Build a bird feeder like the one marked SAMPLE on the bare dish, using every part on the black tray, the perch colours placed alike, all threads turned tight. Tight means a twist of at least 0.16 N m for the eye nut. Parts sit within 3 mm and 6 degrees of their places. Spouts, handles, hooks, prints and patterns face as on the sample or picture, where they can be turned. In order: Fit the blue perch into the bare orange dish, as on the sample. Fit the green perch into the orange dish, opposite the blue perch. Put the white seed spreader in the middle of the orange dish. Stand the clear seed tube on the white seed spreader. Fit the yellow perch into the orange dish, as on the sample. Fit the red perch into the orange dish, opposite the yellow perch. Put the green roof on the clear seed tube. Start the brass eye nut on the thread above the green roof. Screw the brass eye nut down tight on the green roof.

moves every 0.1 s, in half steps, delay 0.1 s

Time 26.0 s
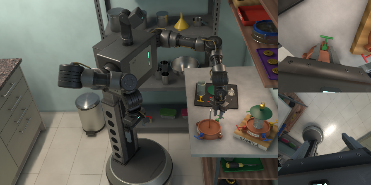C538 R472750492500600500442500419110e413661493 L593812575503600502563500423028e591719628

L552470593517560472500
L558480602514566468507
L563490603509566467500
L560498602506562468500
L558502600504556471500
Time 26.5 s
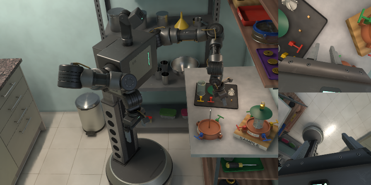C538 R472750492500600500442500419110e412661493 L608806600533594503512499401035e596706643

L556502601501550473505e523524648
L554502599497542478500e514550675
L552502601496536480500e496544683
L550502600496532482500e472534680
L542506591495528487500e460538670
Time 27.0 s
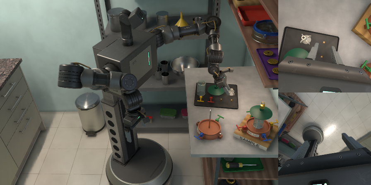C538 R472750492500600500442500419110e412661493 L623806627550585485471500404040e600713684

L534508575496522489500e454540640
L529508559496516491500
L519508541497512495500
L511506522499508496500
L504504509
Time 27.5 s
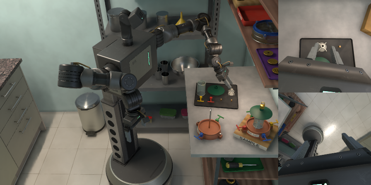C538 R472750492500600500442500419110e412661493 L630808643554580474456500410040e589721717

hold
hold
hold
L500500500
L502502500498500500494
L507512496
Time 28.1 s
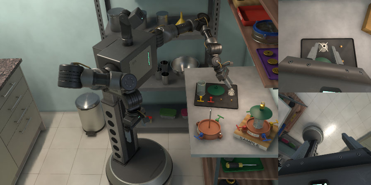C538 R472750492500600500442500419110e412661493 L631809644554580473455500411040e588721718

L511524494500500500490
L513530493
L513530493500500500489
L511526494
L507520496
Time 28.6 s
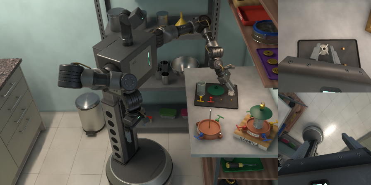C538 R472750492500600500442500419110e412661493 L634815642554580473455500411029e590724715

L504510497
hold
hold
L500500500500500500480
hold
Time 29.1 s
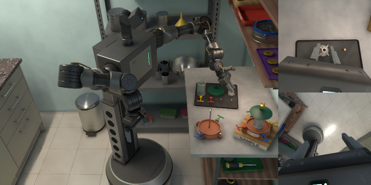C538 R472750492500600500442500419110e412661493 L634817642554580473455500411029e590726714

hold
hold
hold
L500498500500500500494
L500498500500500500504
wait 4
L498480498
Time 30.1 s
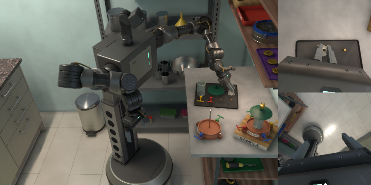C538 R472750492500600500442500419110e412661493 L635817642554580473455500411014e590726714

L492458491500502500500
L475442470500508500500
L458436445500514500500
L446436426500518500500e520464461
L438440417502520500500e526458441
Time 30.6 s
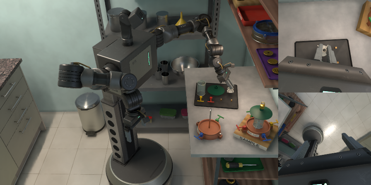C538 R472750492500600500442500419110e412661493 L629806636552579469450500413014e591721714

L434444412502520500500
L434446410500522502500
L432450408500522502500
L431452406500522500500e519456406
L431456406500522500500e514454399
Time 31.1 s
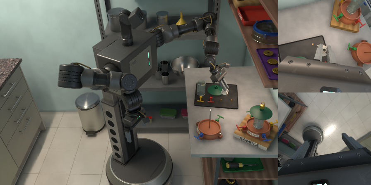C538 R472750492500600500442500419110e413661493 L612791612545580460434500425014e597711695

L431454406500522500500e506454401
L431452406500520500500e499454400
L432452408500520500500e491452400
L432452410500518500500e483448401
L433454414498516500500e479454410
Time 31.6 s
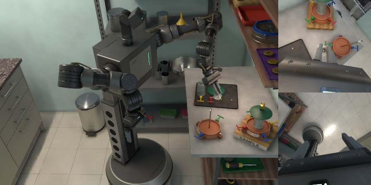C538 R472750492500600500442500419110e413661493 L593778587537580452421500439014e598698667

L441458424498514500500
L450466437500514500500
L464478454500510500500
L477488470500506500500
L488494484
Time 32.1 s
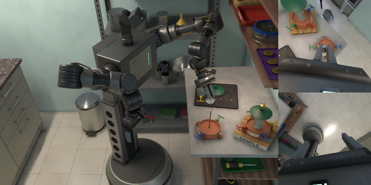C538 R472751492500600500442500419110e413661493 L579769568531580448414500450014e593689648

hold
hold
hold
hold
L503500477
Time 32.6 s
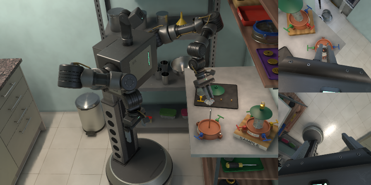C538 R472750492500600500442500419110e413661493 L577768566530580447413500451014e592688646

L505502454500500502500
L504506450
L504510458
L501516475
L501520494
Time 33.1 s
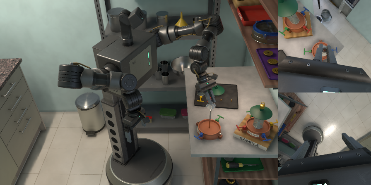C538 R472751491500600500442500419110e412661493 L578769556529580448413500451014e590691639

L500532502e503518493
L500546502
L500560500
L500566500
L500568500
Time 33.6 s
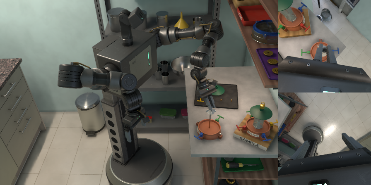C538 R472750492500600500442500419110e412661493 L578780555529580448413500451014e592698636

L500570500
L500570500
L500568500e503548493
L500568502
L500566502
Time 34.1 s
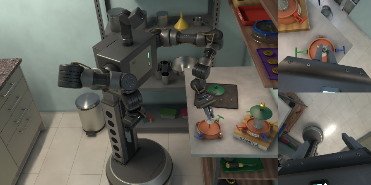C538 R472750492500600500442500419110e412661493 L578799555529580448413500451014e593713634

L498554500
L500538500
L500520500
hold
hold
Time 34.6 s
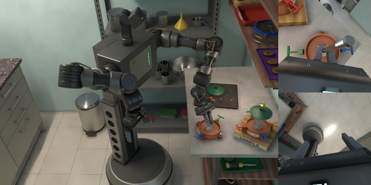C538 R472750492500600500442500419110e412661493 L578811555529580447413499451014e593723634

hold
L500502502502502500516
hold
hold
hold
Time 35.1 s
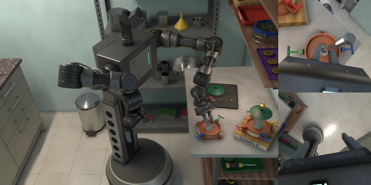C538 R472750492500600500442500419110e413661493 L578811555529580447413500451030e593723634

L498496502
L494484509
L488470521500498500500
L483464536502492502500
L478464550505484505506
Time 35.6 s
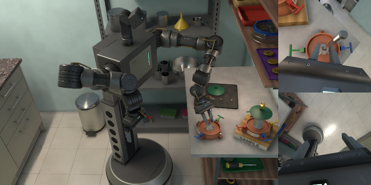C538 R472750492500600500442500419110e413661493 L577808557529580448413500451030e594721635

L467472574510470508500e482448465
L462478600515454513517e470438447
L469482613518442517500e459418441
L478484621521432520514e463416459
L494482626519426525500e489434506
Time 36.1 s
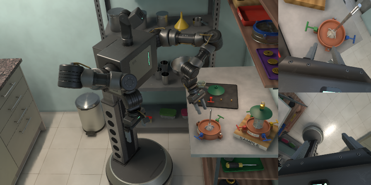C538 R472751492500600500442500419110e413661493 L569801579535587466433498426047e589706627

L510482625516424527512e518458557
L527482621510422530500e538468604
L537484617507424531512
L534486615504434530500
L528490615499442527500
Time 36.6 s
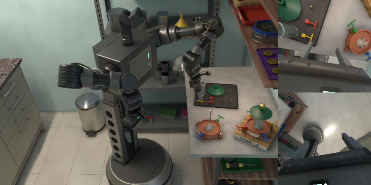C538 R472750492500600500442500419110e412661493 L572796611523597498496499400084e594694645

L524494614498450521500
L519498608497460515500e498510654
L516500595497468513500
L512504575496474511500
L510506555497482507500
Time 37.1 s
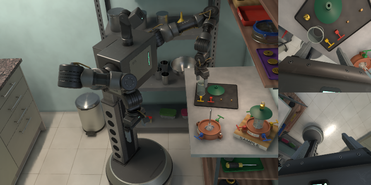C538 R472750492500600500442500419110e412661493 L579795640504600501539499408084e596697689

L506504538499488504500
L504502518500494502500
hold
L500500500
hold
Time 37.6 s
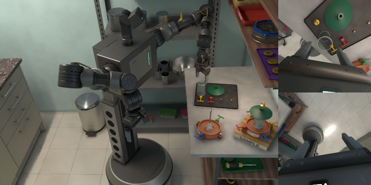C538 R472750492500600500442500419110e412661493 L580796649500600500548500412084e593700702

L500504500500500500491
L502516500
L502530500500500500485
L502538500
L502540500e507538496
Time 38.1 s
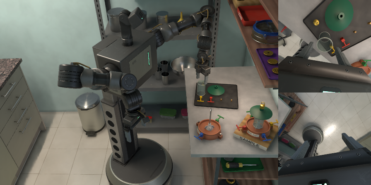C538 R472750492500600500442500419110e412661493 L580799649500600500548500412069e594702701

L502534500e506536499
L500526502
L500514500
hold
hold
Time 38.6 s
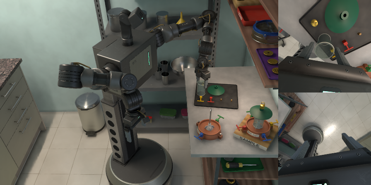C538 R472750492500600500442500419110e413661493 L581807649500600500548500412069e595709701

L498500500500500500485
hold
hold
hold
hold
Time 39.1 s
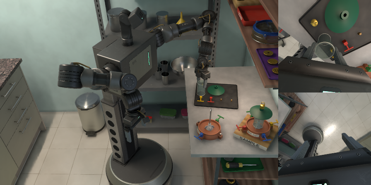C538 R472750492500600500442500419110e413661493 L581807649500600500548500412056e596709701

hold
L500498500500500500497
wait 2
L500500500
hold
L500496500
L500478498
L500454492
L502434469
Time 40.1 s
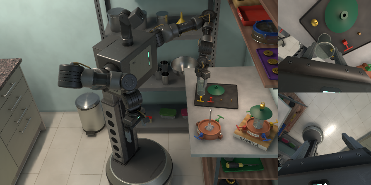C538 R472750492500600500442500419110e413661493 L581805649499600500548500412056e595708701

L504420442
L505420419e505436425
L506424403e501432410
L505430397
L505432397
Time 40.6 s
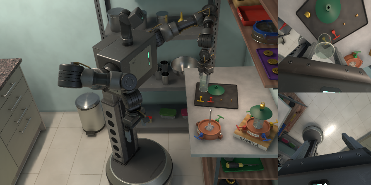C538 R472750492500600500442500419110e413661493 L582786632500600500548500412056e596693687

L504434395
L504438393
L502442391e476456405
L499446390e461444404
L495450387e456450399
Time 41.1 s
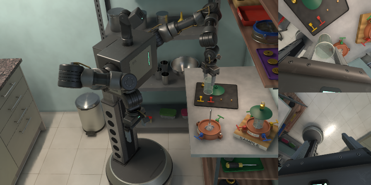C538 R472750492500600500442500419110e413661493 L583768604499600500548500412056e592681662

L490454386e456468399
L486462384e454482399
L482472387e450492398
L483484399e454502409
L484494415e459508423
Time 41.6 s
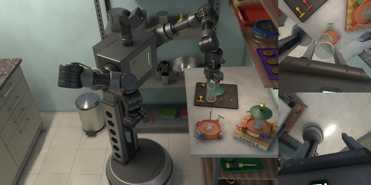C538 R472750492500600500442500419110e413661493 L580757573499600500548501412056e579672633

L489502439e468508443
L492506461
L496506482
L501502496
hold
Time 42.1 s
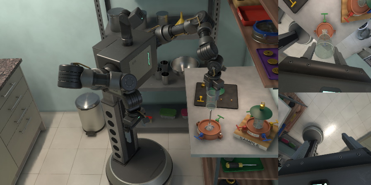C538 R472750492500600500442500419110e413661493 L577757557499600500548500412056e571674619

hold
L500522500
L502548500
L502572502
L502586502
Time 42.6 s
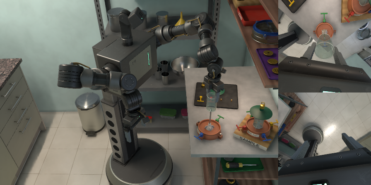C538 R472750492500600500442500419110e412661493 L577762557500600500548500412056e573677618

L502592500
L500590500
L498584500
L498576500
L500560500e504536491
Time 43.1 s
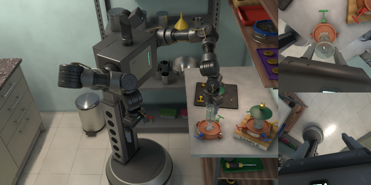C538 R472750492500600500442500419110e412661493 L577786557499600500548500412056e578693615

L500542502e500522492
L500530500
L500522500
L500512500
hold
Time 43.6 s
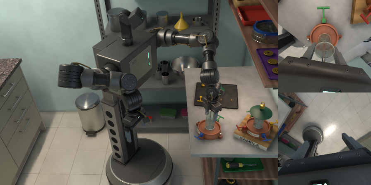C538 R472750492500600500442500419110e412661493 L577798557499600500548500412056e579700613

hold
L500500502500500500516
hold
hold
hold
L500500500
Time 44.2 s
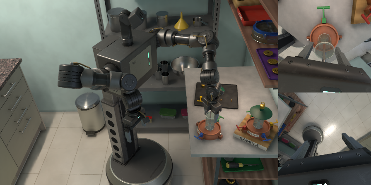C538 R472750492500600500442500419110e412661493 L577798557500600500548500412072e579701613

hold
L500490500
L500472500
L500456500
L498450500
L506450509500508500500
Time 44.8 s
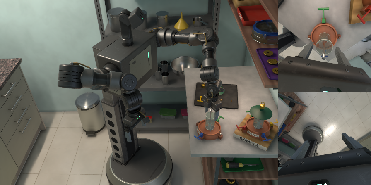C538 R472750492500600500442500419110e412661493 L577792557500600500548500412072e579697614

L519454525500524502500
L538466545500544502494
L554484564500564500500
L556500580500578500491e528470566
L543512589500584502500e536488574
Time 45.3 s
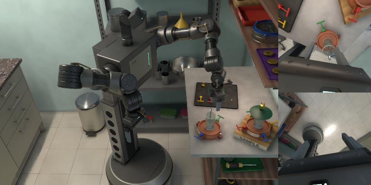C538 R472750492500600500442500419110e412661493 L586783568499600500512500401060e582688623

L522526594500586502495e541506577
L499540594500586502500e541522577
L483550595500586500494e536526572
L473556596500582500500e533536569
L468556599502582502494e531542569
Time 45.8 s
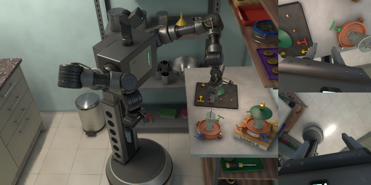C538 R472750492500600500442500419110e412661493 L588793593499600501437500422048e592690644

L466556601502582502500e529550571
L468552601500582500500e523548573
L472548602500582500500e521552581
L475544595502578502500e516556578
L480536580502566500500e511554571
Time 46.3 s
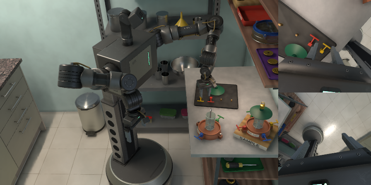C538 R472750492500600500442500419110e413661493 L580807621500600502401500488042e599703664

L486530560500550500497
L491524543500534500500
L495516524502520500500
L496506509
hold
